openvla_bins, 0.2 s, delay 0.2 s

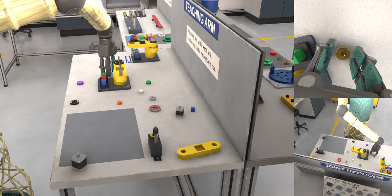R -193 -137 1616, 3 88 47, 37 -45 81, 46. Base. Camera 652, -2 -88 -47

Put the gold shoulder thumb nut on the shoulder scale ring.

128 128 128 128 128 128 104 128 128 128
